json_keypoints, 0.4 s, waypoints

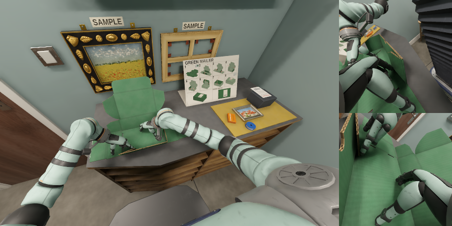R 466 -32 13, 4 3 -100, 66 75 5, 81, tips 13 -11 103, 17 89 104, 4 89 106. L 398 107 17, -19 0 -98, 5 100 -1, 61, tips 13 11 103, 11 -89 103, 6 -37 63. Base. Head -18 44. Camera 103 -26 564, 64 -22 -74, -31 -95 2
{"right": {"points": [461.2, -35.3, 132.9, 433.0, -70.0, 10.7, 499.2, 5.6, 15.4], "thumb": [13.0, -10.6, 103.2], "index": [17.2, 89.0, 103.7], "middle": [3.9, 88.8, 106.3]}, "left": {"points": [419.9, 107.0, 135.1, 399.7, 147.8, 17.0, 395.5, 67.0, 17.5], "thumb": [12.8, 10.6, 103.0], "index": [10.5, -89.0, 103.5], "middle": [5.6, -36.8, 62.8]}, "base": [0.0, 0.0, 0.000], "head": [-0.313, 0.763]}

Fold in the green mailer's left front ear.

{"right": {"points": [465.0, -33.5, 115.9, 432.7, -71.6, -4.3, 498.8, 4.3, -4.0], "thumb": [13.9, -7.9, 104.1], "middle": [3.9, 94.1, 106.5]}, "left": {"points": [431.5, 114.6, 136.8, 412.6, 156.2, 18.6, 407.7, 74.8, 18.9], "thumb": [12.9, 10.7, 102.9], "index": [17.7, -90.6, 103.5], "middle": [5.2, -37.0, 63.1]}, "base": [-0.2, 0.1, 0.000]}
